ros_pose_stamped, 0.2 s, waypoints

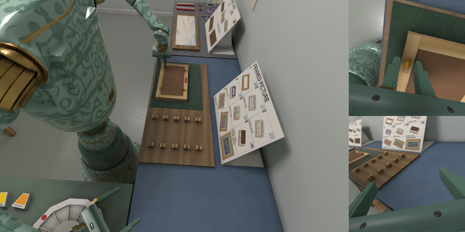R 276 -386 139, 72 67 -18, 68 -73 1, 110. L 304 442 54, 0 0 -100, 100 0 0, 24. Base. Camera 412 -511 799, -1 60 -80, 100 7 4
right_pose: {position: {x: 0.2759, y: -0.3857, z: 0.1387}, orientation: {x: -0.713, y: -0.284, z: -0.598, w: 0.231}}
right_gripper: {position: 0.1100}
left_pose: {position: {x: 0.3040, y: 0.4419, z: 0.0537}, orientation: {x: -0.708, y: -0.706, z: 0.001, w: 0.001}}
left_gripper: {position: 0.0243}
base: {forward: 0.0000, left: 0.0000, turn_left: 0.000}

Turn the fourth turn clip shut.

right_pose: {position: {x: 0.2759, y: -0.3858, z: 0.1388}, orientation: {x: -0.713, y: -0.284, z: -0.598, w: 0.231}}
left_pose: {position: {x: 0.3046, y: 0.4421, z: 0.0523}, orientation: {x: -0.710, y: -0.704, z: 0.001, w: 0.001}}
left_gripper: {position: 0.0003}
